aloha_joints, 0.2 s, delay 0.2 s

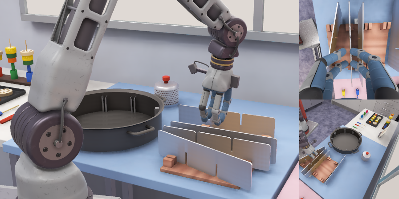R joints 44 21 111 10 51 -35, 633 -313 145, 6 14 -99, 96 -28 2, 8, tips 18 -14 146, 18 10 146, -18 10 146, -18 -10 146. Torso joints 447. Base. Camera -631 -463 656, 91 24 -34, 24 -97 -3
[0.777, 0.366, 1.942, 0.179, 0.894, -0.614, 0.06, 0.018, -0.014, 0.146, 0.018, 0.010, 0.146, -0.018, 0.010, 0.146, -0.018, -0.010, 0.146, 0.447, 0.000, 0.000, 0.000]

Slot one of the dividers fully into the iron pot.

[0.782, 0.422, 1.924, 0.165, 0.860, -0.631, 0.06, 0.018, -0.012, 0.147, 0.018, 0.012, 0.146, -0.018, 0.012, 0.146, -0.018, -0.012, 0.146, 0.447, 0.000, 0.000, 0.000]
